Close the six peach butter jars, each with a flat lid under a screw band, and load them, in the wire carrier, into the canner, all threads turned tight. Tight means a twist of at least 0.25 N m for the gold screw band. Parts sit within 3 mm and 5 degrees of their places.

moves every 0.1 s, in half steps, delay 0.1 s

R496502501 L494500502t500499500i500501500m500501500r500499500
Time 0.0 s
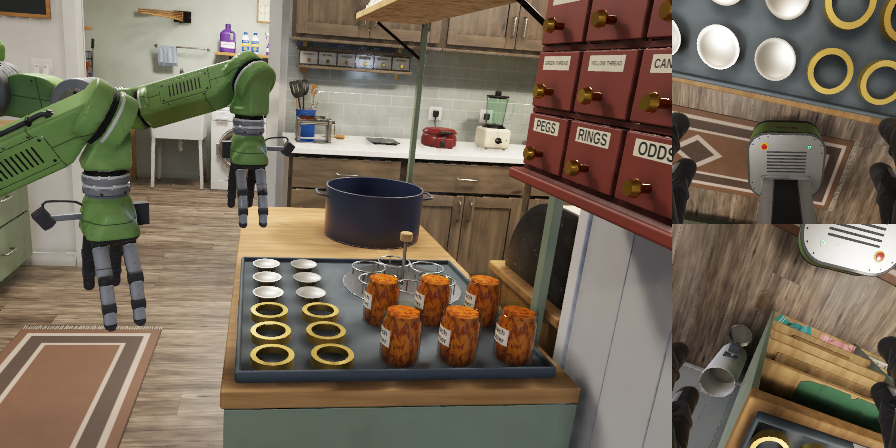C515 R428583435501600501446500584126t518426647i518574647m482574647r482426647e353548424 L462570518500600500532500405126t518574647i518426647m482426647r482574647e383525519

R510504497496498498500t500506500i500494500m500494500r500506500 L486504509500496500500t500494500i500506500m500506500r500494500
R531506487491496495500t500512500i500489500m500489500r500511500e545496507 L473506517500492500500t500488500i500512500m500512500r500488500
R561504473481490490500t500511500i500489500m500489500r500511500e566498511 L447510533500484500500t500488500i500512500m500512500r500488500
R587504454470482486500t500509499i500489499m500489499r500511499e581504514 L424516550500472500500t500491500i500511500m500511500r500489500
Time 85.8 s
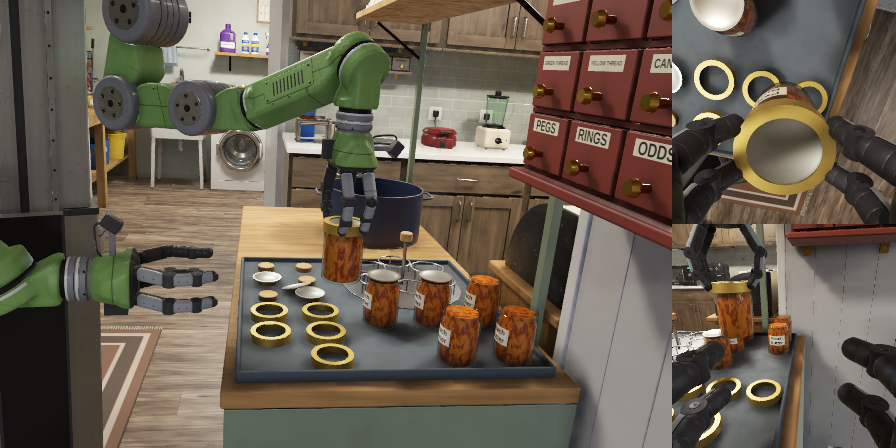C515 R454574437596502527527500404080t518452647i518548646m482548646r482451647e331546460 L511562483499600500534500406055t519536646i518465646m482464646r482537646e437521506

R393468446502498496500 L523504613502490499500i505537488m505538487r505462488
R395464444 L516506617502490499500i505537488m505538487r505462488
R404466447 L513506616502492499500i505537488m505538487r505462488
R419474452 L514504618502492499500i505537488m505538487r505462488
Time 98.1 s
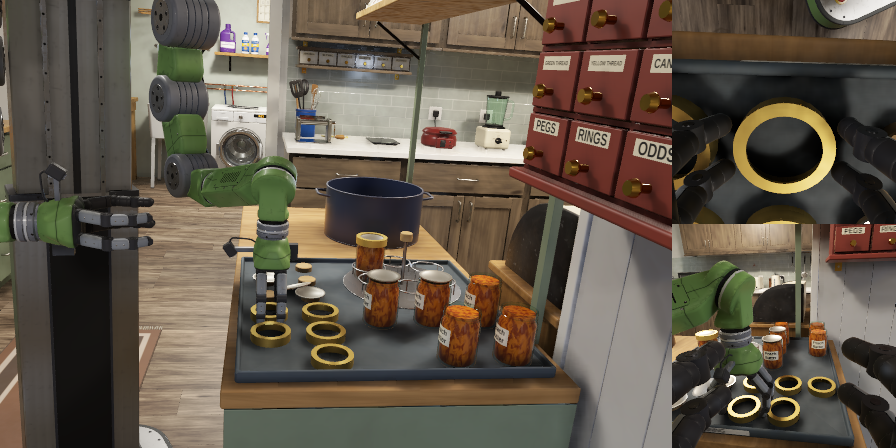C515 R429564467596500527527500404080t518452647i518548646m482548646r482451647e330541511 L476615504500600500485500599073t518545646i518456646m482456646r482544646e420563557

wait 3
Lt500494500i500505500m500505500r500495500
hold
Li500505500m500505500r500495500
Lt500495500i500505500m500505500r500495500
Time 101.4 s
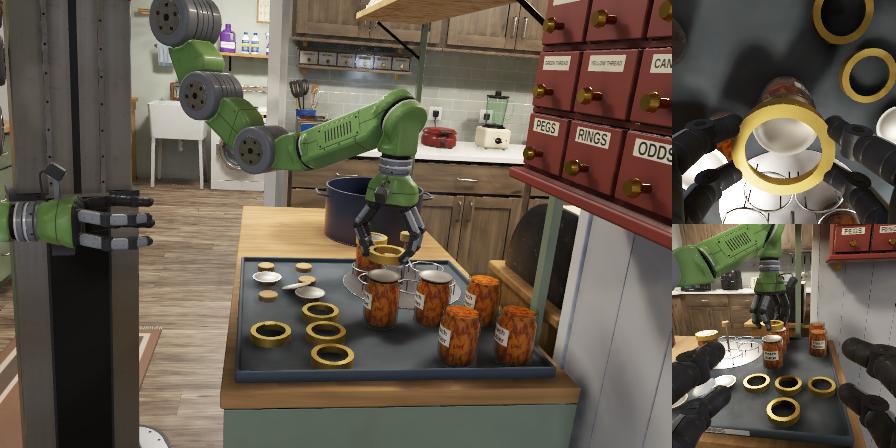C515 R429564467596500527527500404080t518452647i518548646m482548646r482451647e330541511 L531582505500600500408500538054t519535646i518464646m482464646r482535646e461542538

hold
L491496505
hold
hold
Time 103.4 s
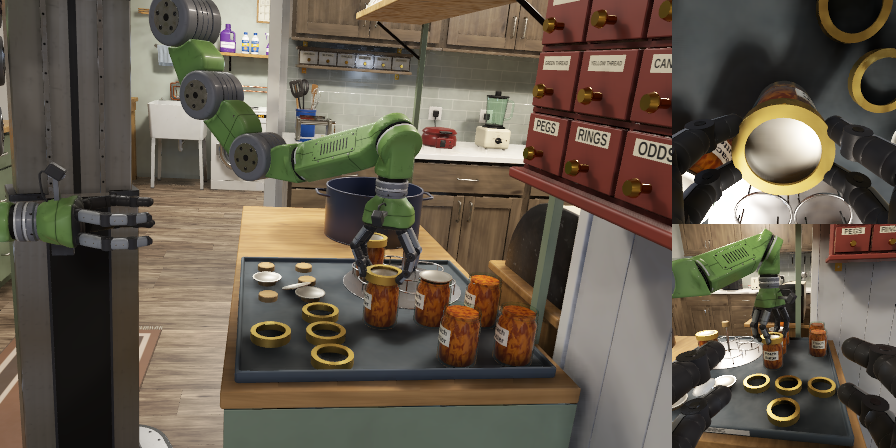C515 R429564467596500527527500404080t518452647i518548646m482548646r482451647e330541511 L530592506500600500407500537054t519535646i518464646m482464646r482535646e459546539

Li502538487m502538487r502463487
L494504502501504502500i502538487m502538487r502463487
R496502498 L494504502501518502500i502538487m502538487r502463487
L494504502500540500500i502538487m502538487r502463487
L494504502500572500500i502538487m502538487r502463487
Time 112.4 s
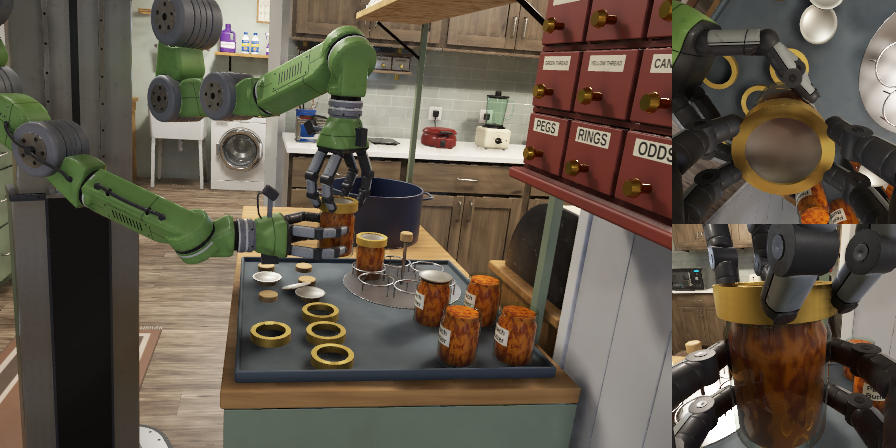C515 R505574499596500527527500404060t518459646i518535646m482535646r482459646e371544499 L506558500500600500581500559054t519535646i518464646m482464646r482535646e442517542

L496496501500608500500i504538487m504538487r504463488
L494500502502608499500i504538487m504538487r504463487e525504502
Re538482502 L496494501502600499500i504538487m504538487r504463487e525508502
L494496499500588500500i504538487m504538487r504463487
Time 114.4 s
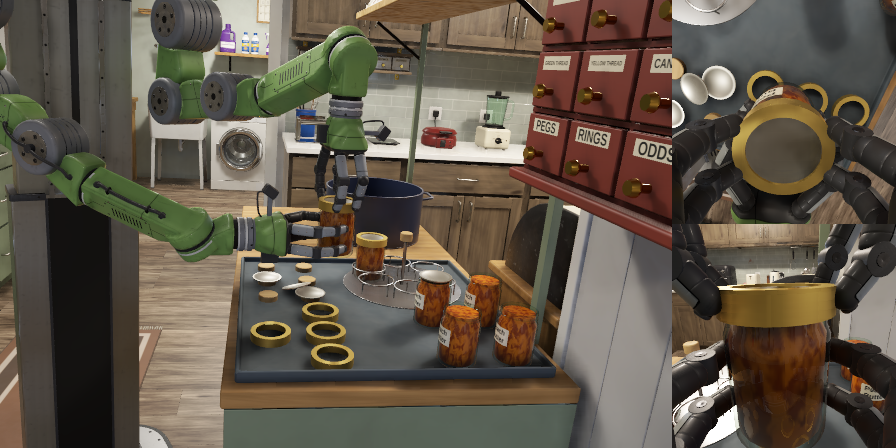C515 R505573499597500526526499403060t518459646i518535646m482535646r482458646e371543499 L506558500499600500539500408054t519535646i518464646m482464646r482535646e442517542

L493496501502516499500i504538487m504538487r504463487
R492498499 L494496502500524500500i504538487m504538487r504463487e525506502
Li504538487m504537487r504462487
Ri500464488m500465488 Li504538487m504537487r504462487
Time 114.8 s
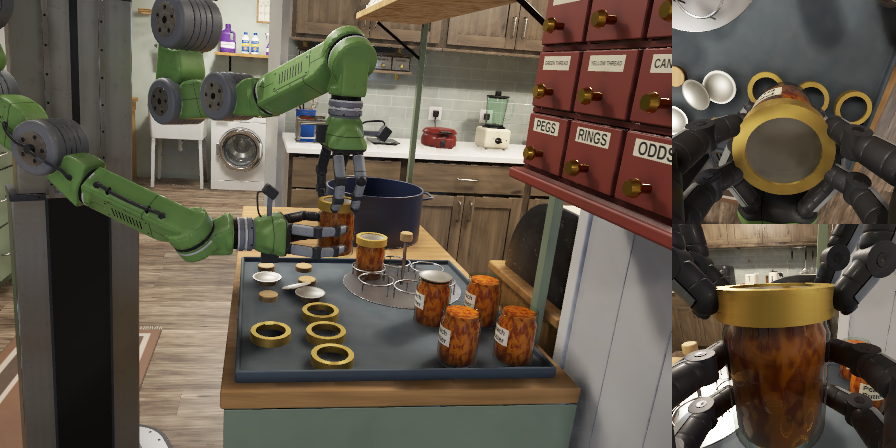C515 R505573499597500524524499403060t518458646i518534646m482534645r482458647e370544499 L506558500499600500530500405054t519535646i518464646m482465646r482535646e442518542

Li504538487m504537487r504462487
Li504538487m504537487r504462487
Rt500519497i500476495m500476495r500528495 Li504538487m504537487r504462487
Rt500505500i500494500m500494500r500507500 Li504538487m504537487r504462487
Rt500499500i500501500m500501500r500499500 Li505538487m505537487r505462487
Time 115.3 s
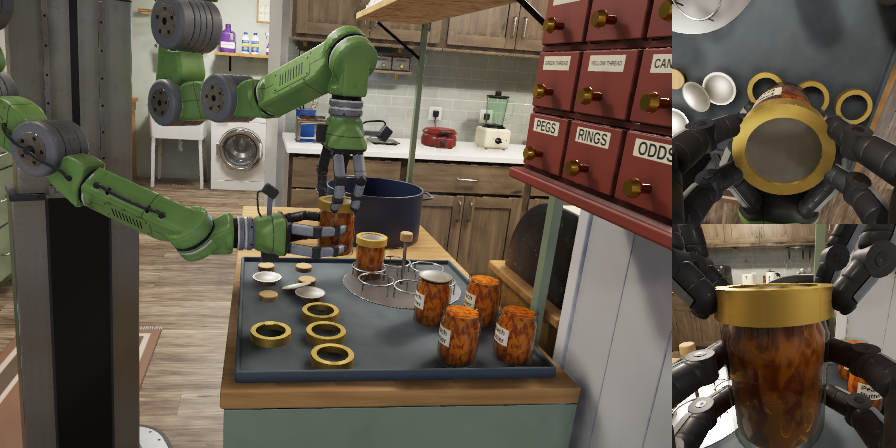C515 R505573499597500524524499403061t518457647i518534646m482534645r482457647e370544500 L506558500499600500530500405054t519535646i518464646m482465646r482535646e442518542

Rt500499500i500501500r500499500 Li505538487m505538487r505462487
Rt500499500i500502500m500502500r500499500 Li505538487m505538487r505463487
Rt500499500i500502500m500502500r500499500 L494498499i505538487m505538487r505463487
Rt500494499i500510500m500510500r500494499 Li505538487m505538487r505463487
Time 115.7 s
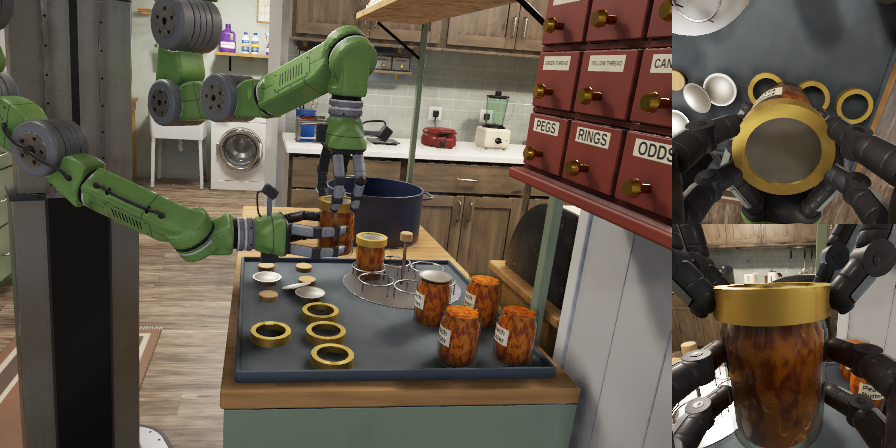C515 R505573499597500525525499403066t518454647i518536646m482536645r482454647e371544499 L506558501499600500529500404054t519535646i518464646m482465646r482535646e442518542

Rt500493500i500513501m500513501r500493500 Li505538487m505538487r505463487
Rt500496500i500510501m500510501r500496500 L493498501500502500500i505538487m505538487r505463487
Rt500501500r500501500 Li505538487m505538487r505463487
R486498499t500503500 Li505538487m505538487r505463487
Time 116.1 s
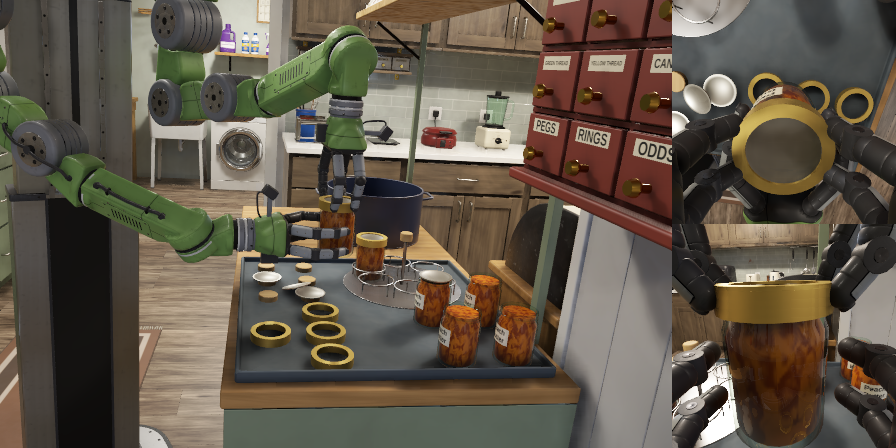C515 R505574499597500526526499403083t518448647i518548647m482548646r482449647e371544499 L506558501499600500528500404054t519535646i518464646m482465646r482535646e442518542

R464498491 Li505538487m505538487r505463487
R438500481500498500500 L497500503500498497500i505538487m505538487r505463487
R409500471 L509500511500490497500i505538487m505538487r505463487
R388498465e442500509 L522502526500478500500i505538487m505538487r505463487e534506503
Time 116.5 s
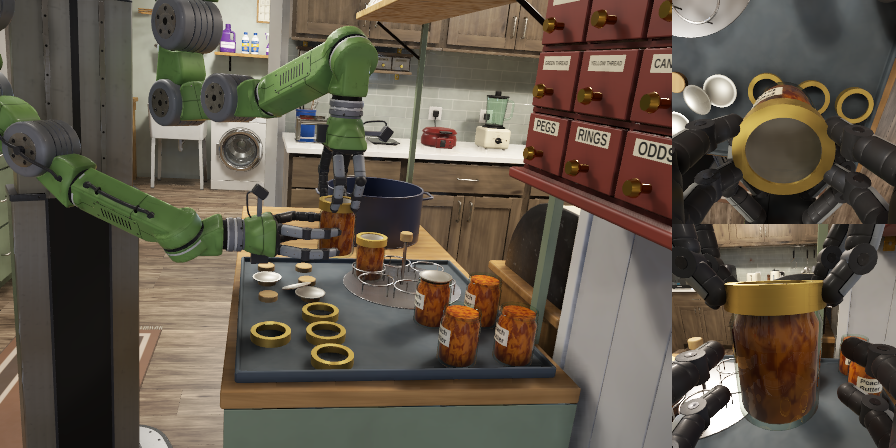C515 R499574497597501526526500403081t518451647i518548647m482548647r482451647e365545499 L506558501500600500528500404054t519535646i518464646m482465646r482535646e442518542

R382500460 L533506556500462500500i505538487m505538487r505463487
R383500456 L540512583500448500500i505538487m505538487r505463487
R387500454 L543516599502442499500i505538487m505538487r505463487
R388490449500498497500 L546514602502438499500i505538487m505538487r505463487
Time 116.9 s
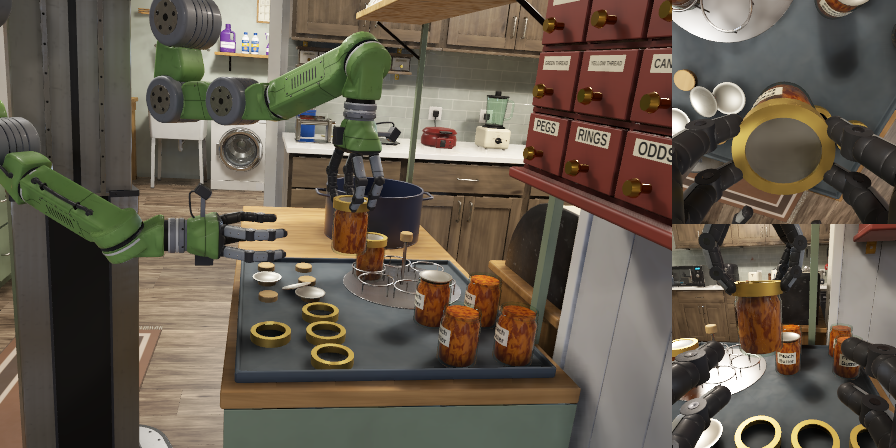C515 R472573488596501526526500404081t518451647i518548647m482548647r482451647e342545503 L515560514499600500557500418054t519535646i518464646m482465646r482535646e446521547

R389484447 L544514601502438499500i505538487m505538487r505463487
R390480443 L542512595500442497500i505538487m505538487r505463487
R394476440 L535512583500448497500i505538487m505538487r505463487
R399474441503498497500 L528508568502458499500i505538487m505538487r505463487
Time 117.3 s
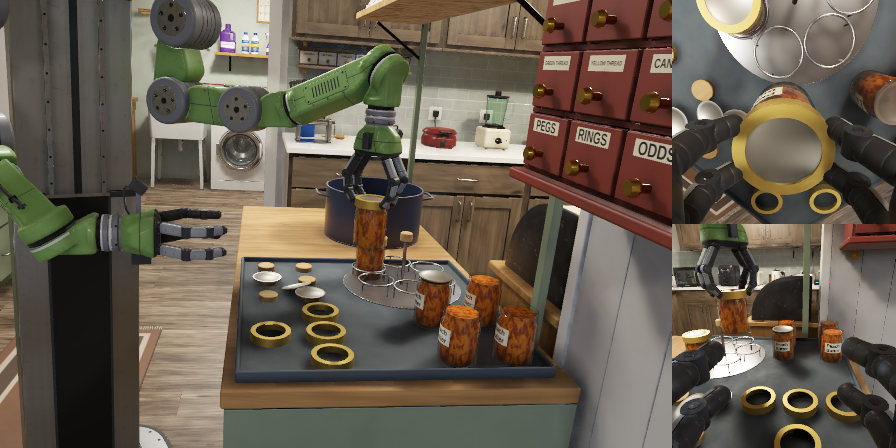C515 R452570479596501527527499404081t518451647i518548647m482548647r482451647e333544508 L525563534500600499585500447054t519535646i518464646m482465646r482535646e450524553

R411478446 L515504547502472499500i505538487m505538487r505463487
R429486455 L506500526502484499500i505538487m505538487r505463487
R449492467 Li505538487m505538487r505463487
R468496477 Li505538487m505538487r505463487
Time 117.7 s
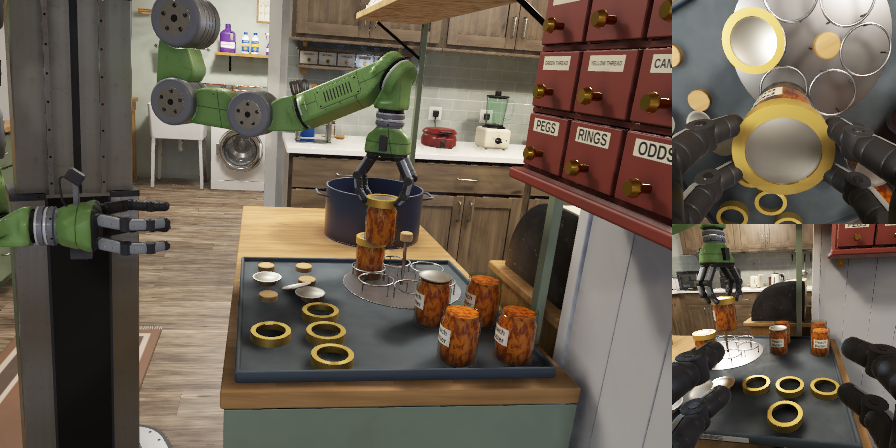C515 R433566468596500527527500404081t518451647i518548647m482548647r482451647e331542510 L531565545500600500595500468054t519535646i518464646m482465646r482535646e453526556

R483500488 Li505538487m505538487r505463487
Li505538487m505538487r505463487
L493498501i505538487m505538487r505463487
Li505538487m505538487r505463487
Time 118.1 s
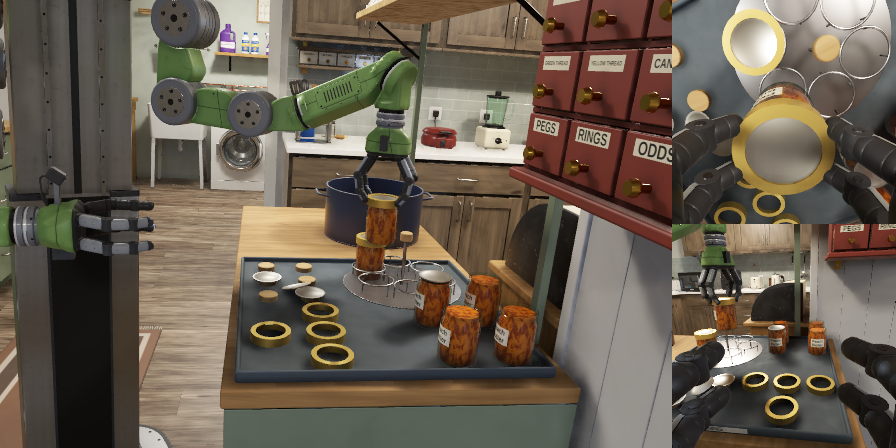C515 R430565466596500527527500404081t518451647i518548647m482548647r482451647e331542510 L531565545500600500595500468054t519535646i518464646m482465646r482535646e453526556

Li505538487m505538487r505463487
Li505538487m505538487r505463487
L493510501i505538487m505538487r505463487
L493530504i505538487m505538487r505463487e530514509
L494554505i505538487m505538487r505463487e526522512
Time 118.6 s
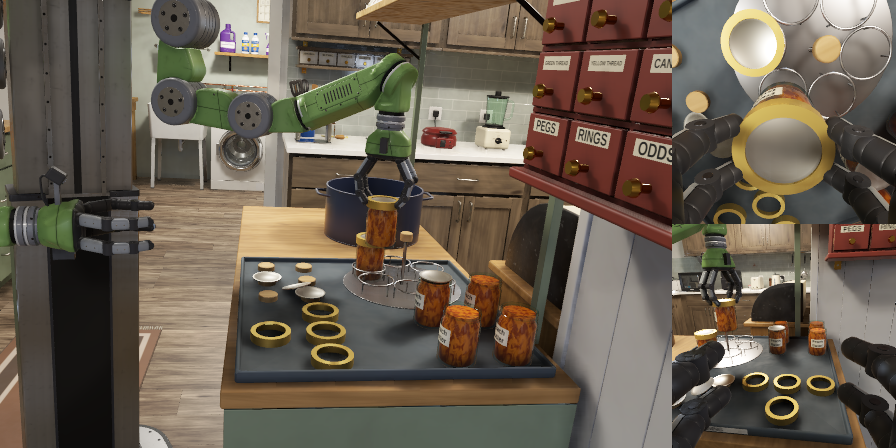C515 R430565466596500527527500404081t518451647i518548647m482548647r482451647e331542510 L531567545500600500595500468054t519535646i518464646m482465646r482535646e453526556

L493576504500498500500i505538487m505538487r506463487
L493580501i505538487m505538487r506463487
L494572499i506538487m506538487r506463487
L494558499i506538487m506538487r506463487
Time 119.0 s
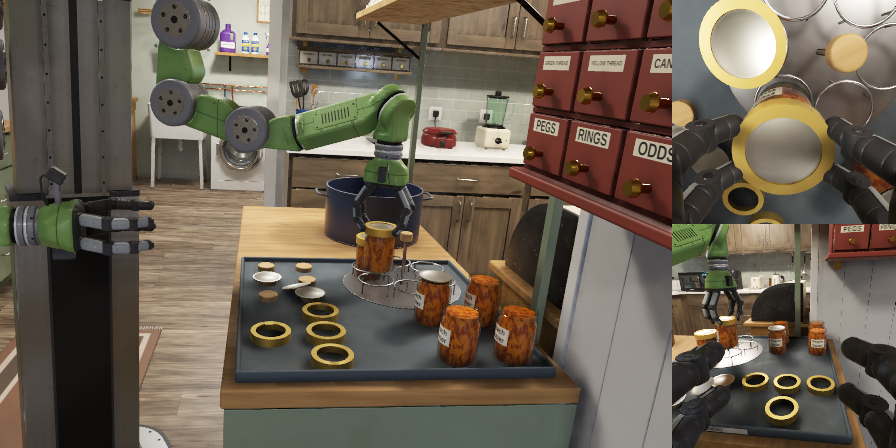C515 R430565466596500527527500404081t518451647i518548647m482548647r482451647e331543510 L531583545500600500595500469054t519535646i518464646m482465646r482535646e452534557

L493544501i506538487m506538487r506463487
L493530501i506538487m506538487r506463487
L493520501t498474492i506538487m506538487r506463487
L492510499i506538487m506538487r506463487
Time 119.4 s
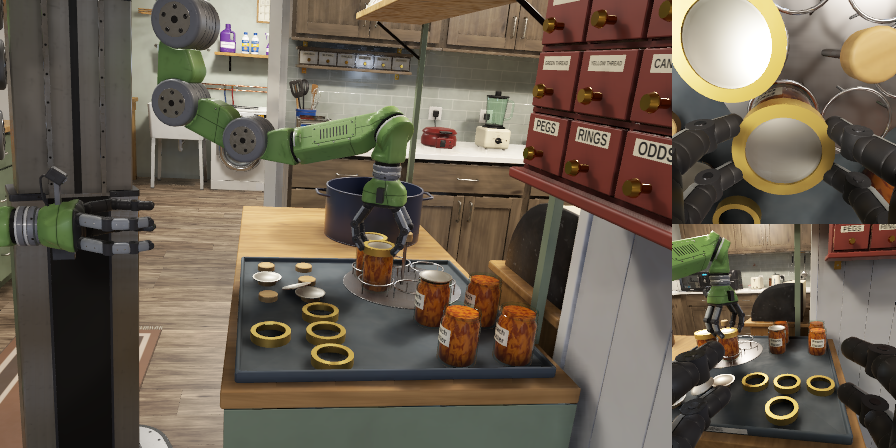C515 R430565466596500527527500404081t518451647i518548647m482548647r482451647e331543510 L531593546500600500595500469054t519535646i518464646m482464646r482535646e451540557

L490504500i506538487m506538487r506463487
Li506538487m506538487r506463487
Li506537487m506538487r506463487
Li506537487m506538487r506463487
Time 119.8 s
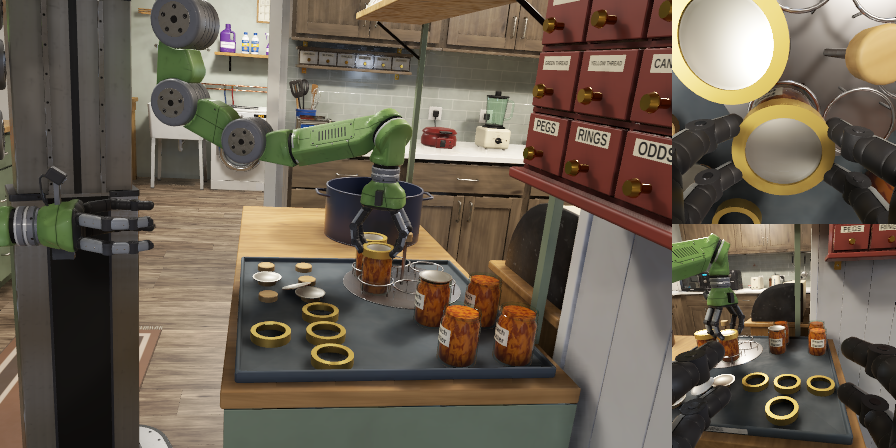C515 R430565466596500527527500404081t518451647i518548647m482548647r482451647e331543510 L530593546500600500595500469054t518535646i518465646m482464646r482535646e450540557

Li506537487m506538487r506463487
L494496499i506537487m506538487r506463487
Li506537487m506538487r506463487
Li506537487m506538486r506463487
Li506537487m506538487r506463487
Li506537487m506538487r506463487
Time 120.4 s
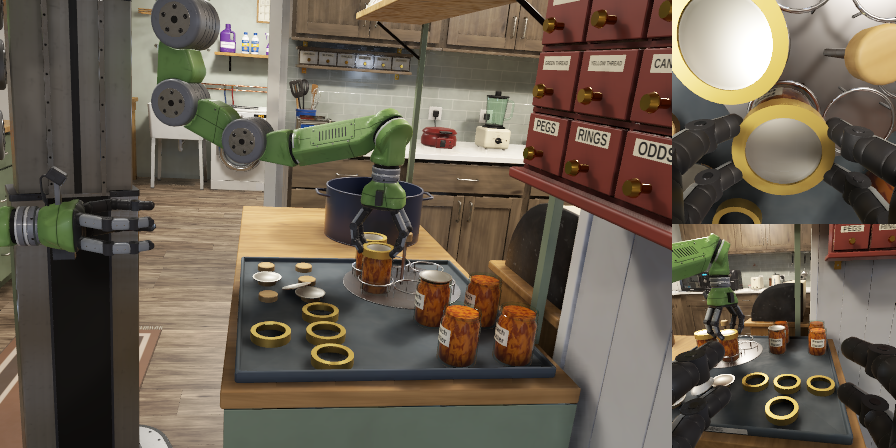C515 R430565466596500527527500404081t518451647i518548647m482548647r482451647e331543510 L531593545500600500595500469055t518535646i518464646m482464646r482535646e450540557

L494500499t500486497i503520496m503520496r503480496
Lt500499500i500501500m500501500r500499500
Lt500501500i500499500m500499500r500501500
Lt500502500i500499500m500499500r500501500
Lt500502500i500499500m500499500r500501500
Lt500502500i500498500m500498500r500502500
Lt500507500i500493500m500493500r500507500
L494500502t500506500i500492500r500508500
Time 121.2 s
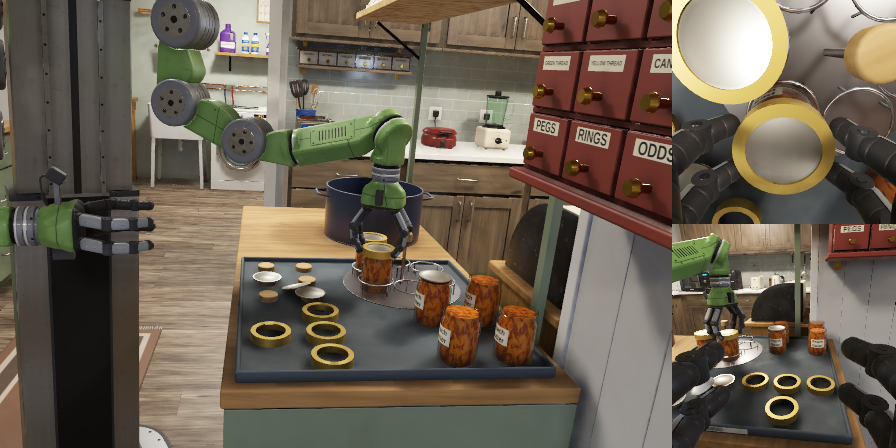C515 R430565466596500527527500404081t518451647i518548647m482548647r482451647e331543510 L531593545500600500595500469062t518539646i518461646m482461646r482539647e450540557

Lt500504500i500495500m500496500r500505500
Li500499500
L493492498
L493480498
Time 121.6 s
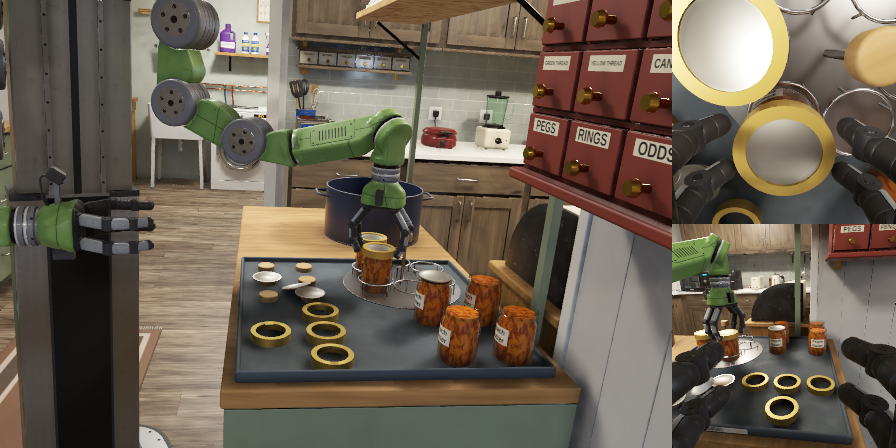C515 R430565466596500527527500404081t518451647i518548647m482548647r482451647e331543510 L531592546500600500595500469073t518544646i518455646m482456647r482544647e450540557

L483464486500490500500
L465452464501470502500
L447458442501448502500
L431480422500432500500
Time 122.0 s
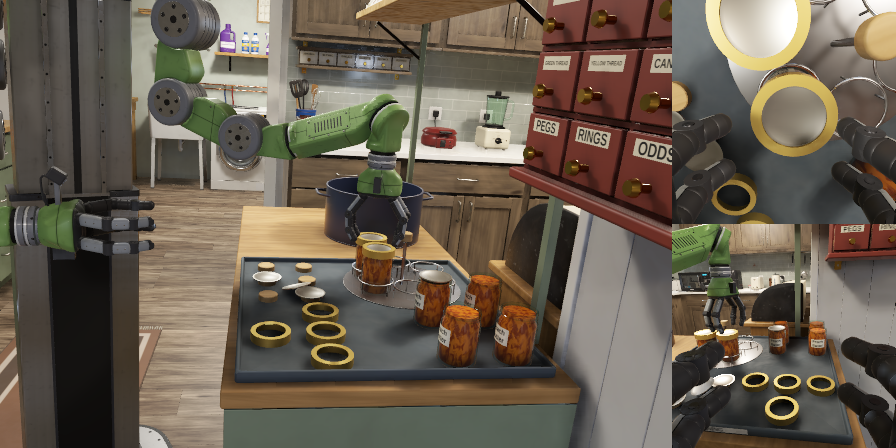C515 R430565466596500527527500404081t518451647i518548647m482548647r482451647e331543510 L525584539500600500600500490072t518544646i518456646m482456647r482544647e447538555

L423508413500424500500
L426532413500426503500
L435556421500434503500
L443576431498444501500
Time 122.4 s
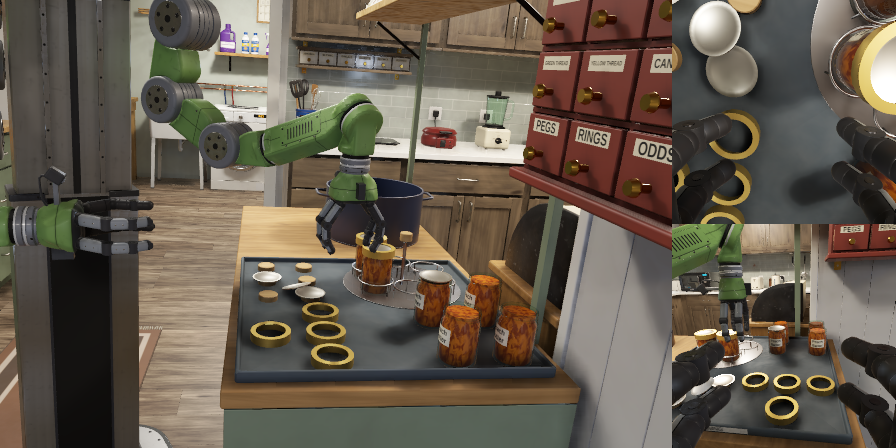C515 R430565465596500527527500404081t518451647i518548647m482548647r482451647e331543510 L510589521500600501590499543072t518544646i518456646m482456647r482544647e439546551

L450580443498452501500
L456570453498460501500
L465554464500470500500
L475536476499480498500
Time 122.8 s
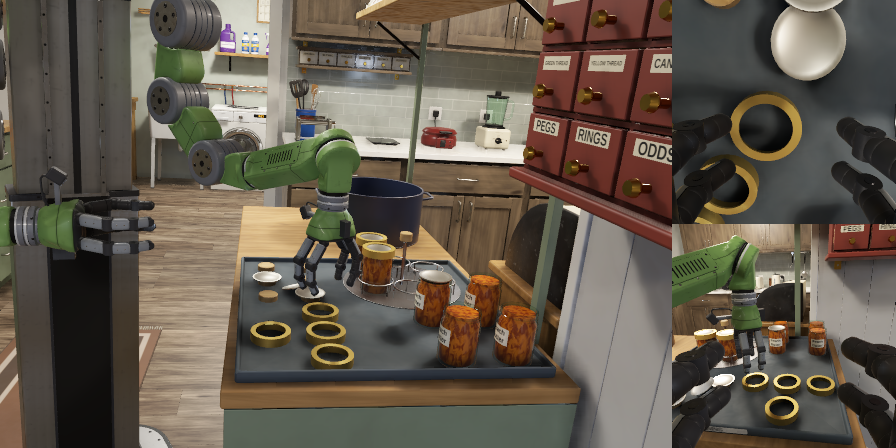C515 R430565466596500527527500404081t518451647i518548647m482548647r482451647e331543510 L502603511500600501575500566072t518544646i518456646m482456647r482544647e435553550

L484518487497488500500
hold
L496502498
hold
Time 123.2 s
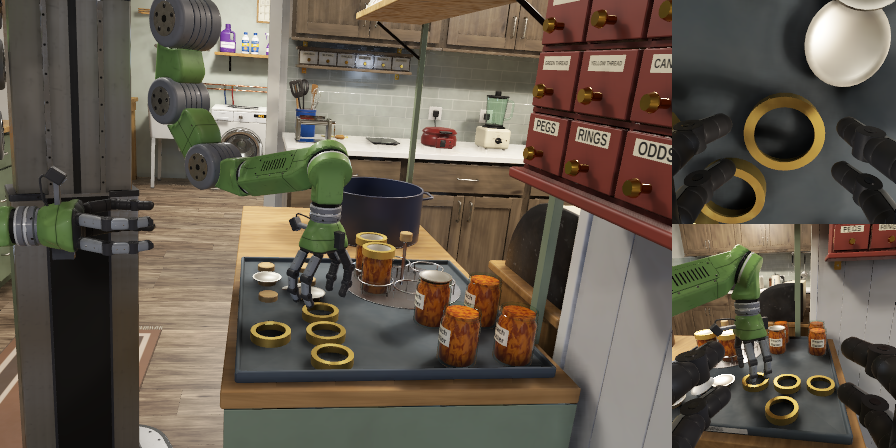C515 R430565466596500527527500404081t518451647i518548647m482548647r482451647e331543510 L500607508500600500569500572072t518544646i518456646m482456647r482544647e433555550

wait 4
L496500498
hold
hold
hold
L500512497502504499500
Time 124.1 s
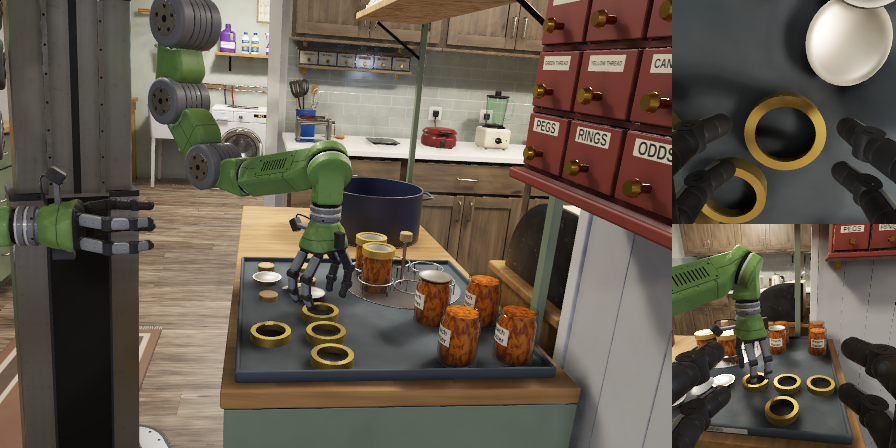C515 R430565466596500527527500404081t518451647i518548647m482548647r482451647e331543510 L500607508500600500569500572072t518544646i518456646m482456647r482544647e434555550

L502524496502508499500
L500530497
L497532500
L497524500
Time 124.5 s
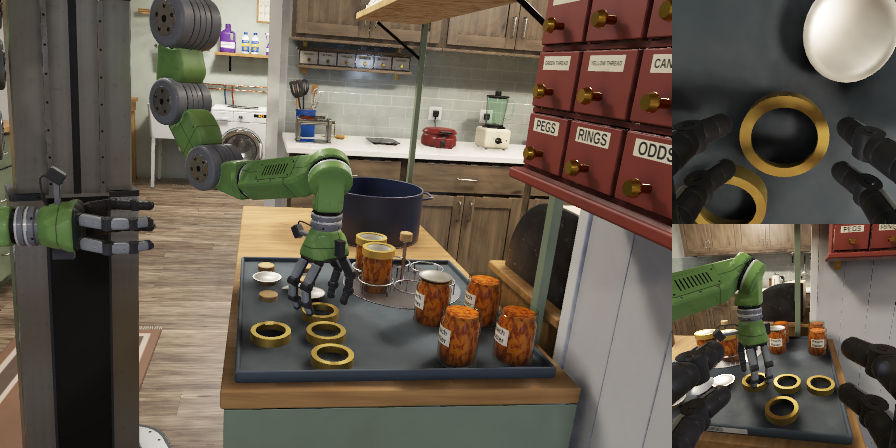C515 R430565466596500527527500404081t518451647i518548647m482548647r482451647e331543510 L501612508500600500572500569072t518544646i518456646m482456647r482544647e434556549

L496516501
L496508501
L496504501
hold
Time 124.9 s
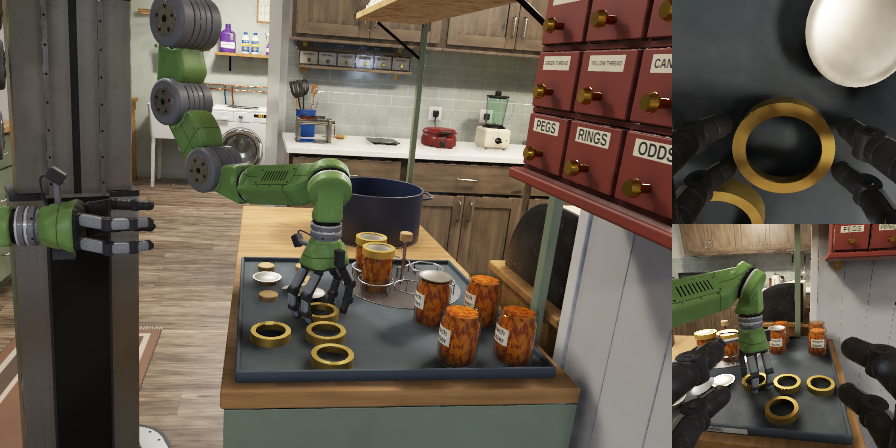C515 R430565466596500527527500404081t518451647i518548647m482548647r482451647e331543510 L501615508500600500572500569072t518544646i518456646m482456647r482544647e434557550

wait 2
Lt500495500i500505500m500505500r500495500
L496500498
Lt500495500i500505500m500505500r500495500
Lt500495500i500505500m500505500r500495500
Lt500495500i500505500m500505500r500495500
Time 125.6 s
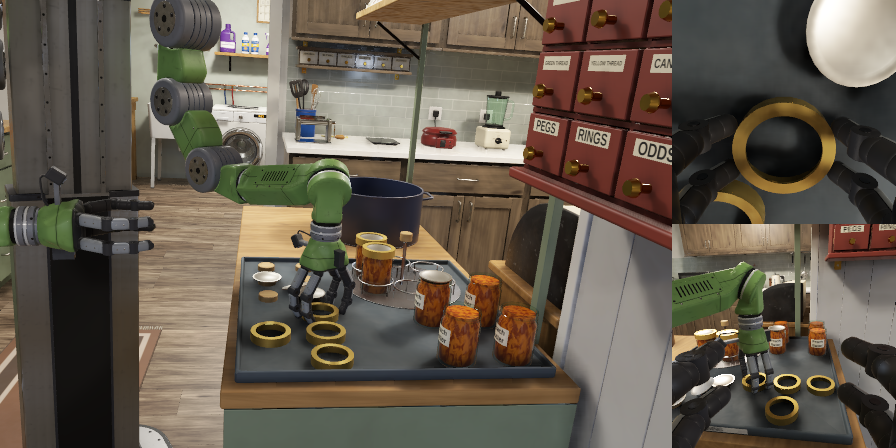C515 R430565466596500527527500404081t518451647i518548647m482548647r482451647e331543510 L501615508500600500572500569061t518538646i518461646m482462647r482538647e434557549

Lt500495500i500505500m500505500r500495500
Lt500501500i500499500m500499500r500495500
Lt500491499i500514498m500514498r500486498
Lt500480496i500529493m500529493r500472493
Lt500471492i500541487m500541486r500462487
L500492503500496500500r500462486
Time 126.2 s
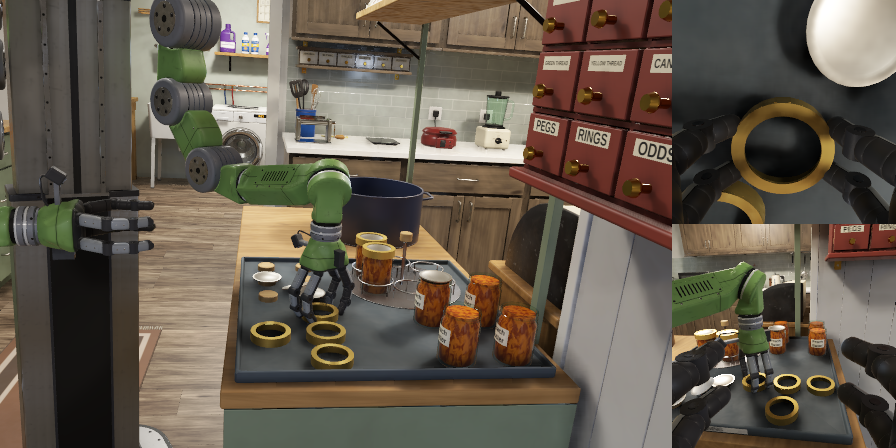C515 R430565466596500527527500404081t518451647i518548647m482548647r482451647e331543510 L501615508500600500572500569056t518536647i518464646m482464646r482535647e434557549

L503478510500488500500m500538487
L513458523500472500500i500538487
L523436538500454500500
L531418547502438499500
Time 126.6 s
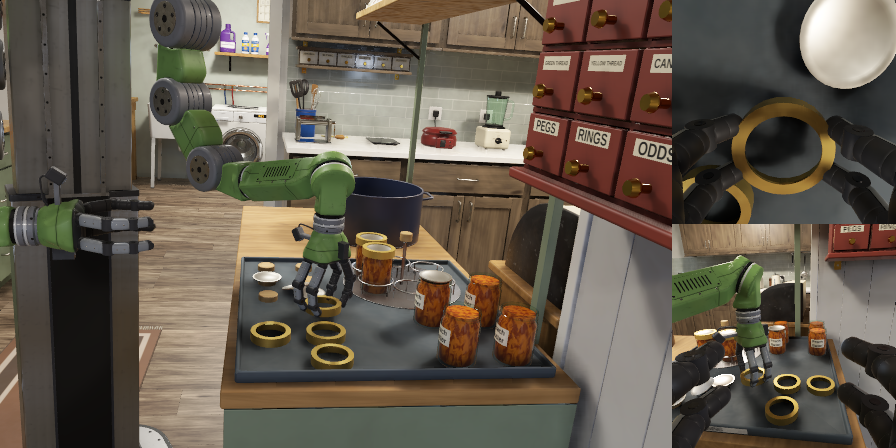C515 R430565466596500527527500404081t518451647i518548647m482548647r482451647e331543510 L504608511500600500560500580055t519535646i518464646m482465646r482535646e435555550

L535412554502430499500
L540416561501424502500
L543424565501418502500
L547440570501410502500
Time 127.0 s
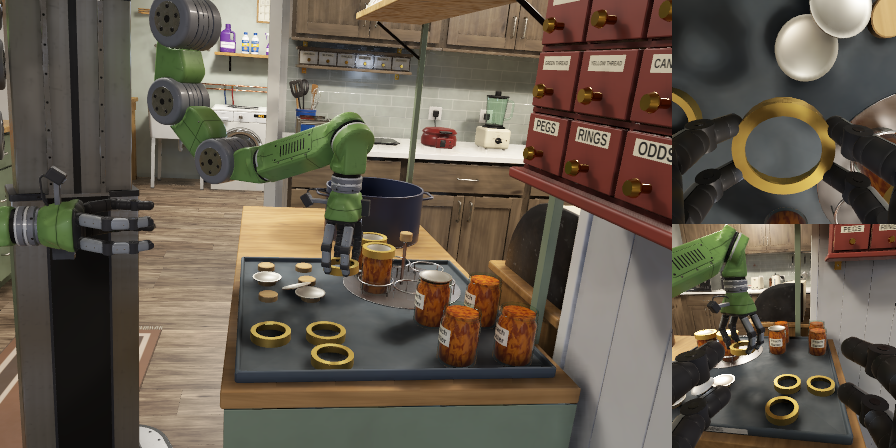C515 R430565466596500528528500404081t518451647i518548647m482548647r482451647e331543510 L513590523501600500511500599055t519535646i518464646m482465646r482535646e442549552

L552458576501402502500
L556470584500396500500
L556476586502396499500
L554476588502396499500
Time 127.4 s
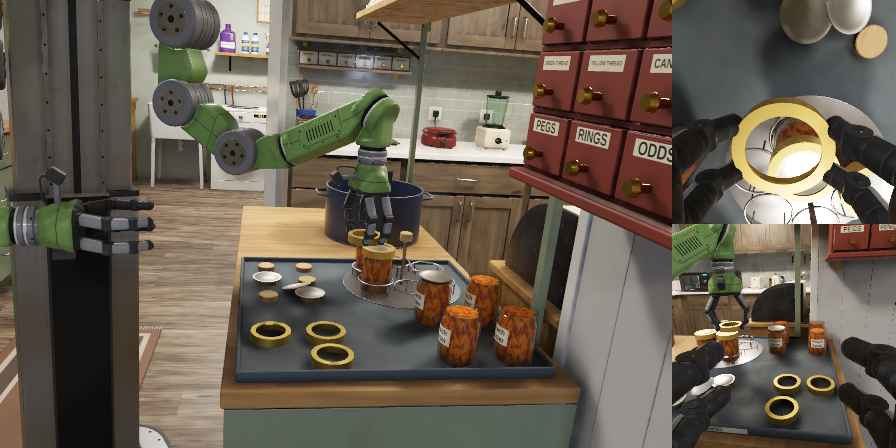C515 R430565466596500527527500404081t518451647i518548647m482548647r482451647e331543510 L524583538500600499448501586055t519535646i518464646m482465646r482535646e449546554

L553472586500396500500
L548472580500404500500
L539476569502418499500
L524480548500436500500
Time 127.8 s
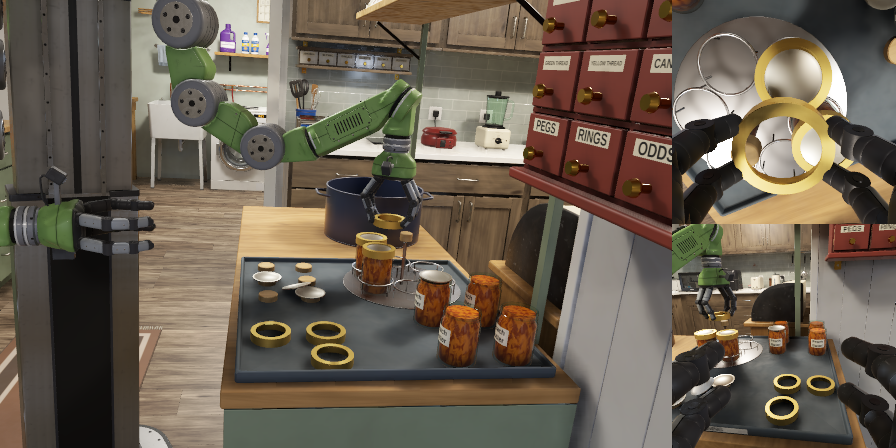C515 R430565466596500527527500404081t518451647i518548647m482548647r482451647e331543510 L537578557500600501403500526055t519535646i518464646m482465646r482535646e461543560

L510484525497456500500
L497488505496476501500
L488490495496490501500
hold
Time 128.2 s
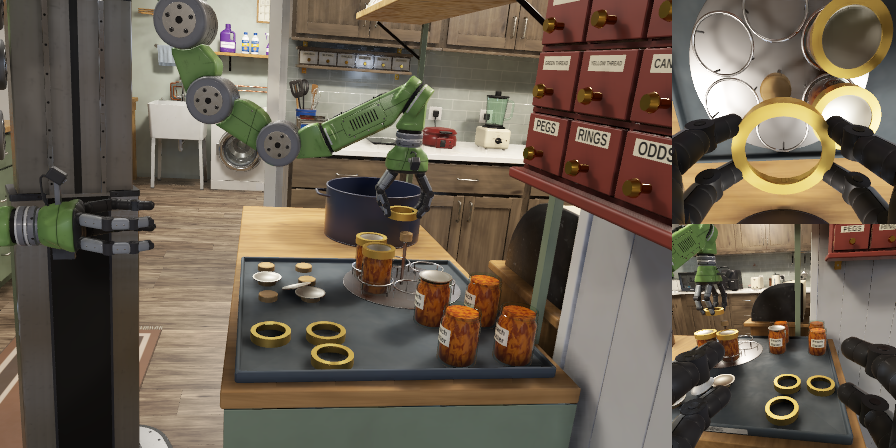C515 R430565466596500527527500404081t518451647i518548647m482548647r482451647e331543510 L544576566500600502400501492055t519535646i518464646m482465646r482535646e467541563

hold
hold
L480494491496498501500 B503499500
L481490490 B510497500
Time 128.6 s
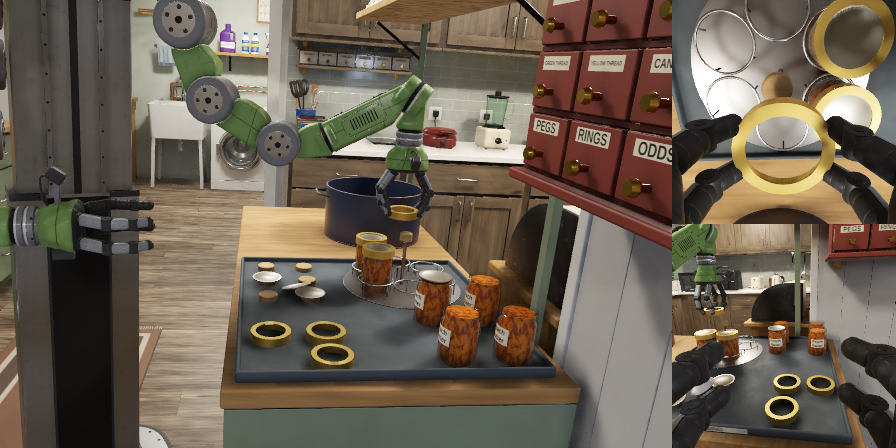C515 R430565466596500527527500404081t518451647i518548647m482548647r482451647e331543510 L544576566501600502400501491055t519535646i518464646m482465646r482535646e467541563

L484490487 B521493500
B531490501
B540487501
B546485501
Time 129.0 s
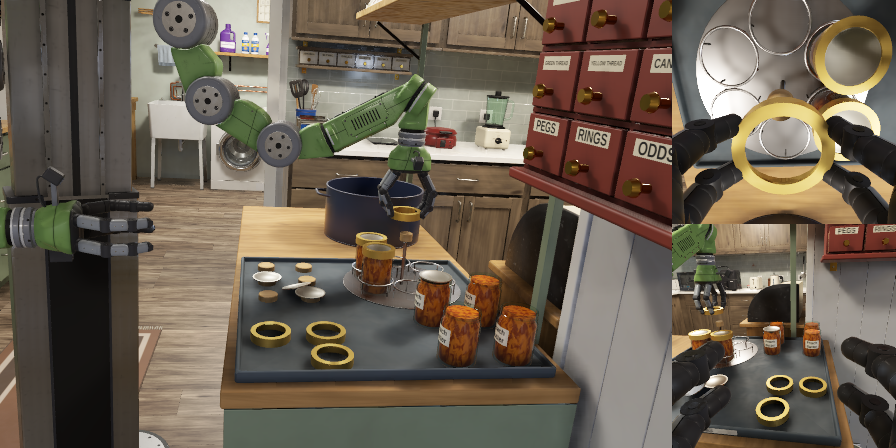C515 R432564457596500528528500404081t518451647i518548647m482548647r482451647e335543497 L546575558501600502400502492055t519535646i518464646m482465646r482535646e470541550

B550484501
B552484501
B550484500
B546485500
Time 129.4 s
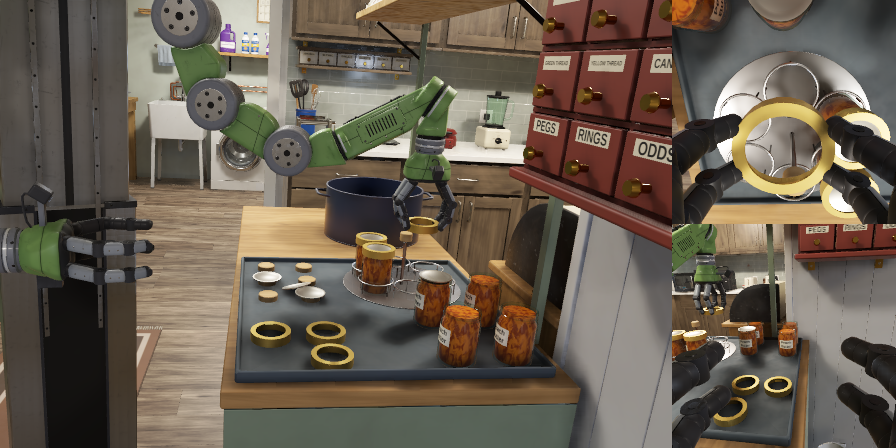C515 R439565436596500528528500404081t518451647i518548647m482548647r482451647e339543480 L552576537501600503400501491055t519535646i518464646m482465646r482535646e475541534

B540487500
B532489500
B522492500
B511495499
